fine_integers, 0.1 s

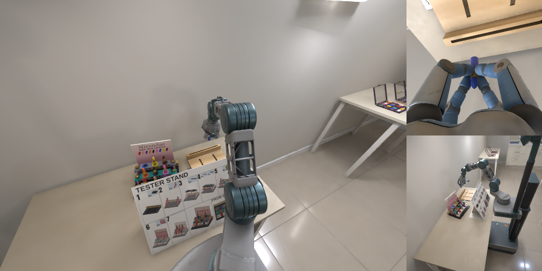R 687 -239 152, 35 -9 -93, 81 53 26, 12, tips 0 -15 157, 15 0 156, 0 16 157, -16 0 157. Base. Camera 17 126 759, 70 -33 -63, -43 -90 0
68742,-23944,15181,13687,24196,1438,1178,0,-1487,15659,1526,0,15624,0,1591,15697,-1586,0,15679,0,0,0

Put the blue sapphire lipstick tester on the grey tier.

67083,-18831,16866,13747,24341,1350,19,0,-846,15323,604,0,15133,0,458,15107,-528,0,15150,-2,1,-1
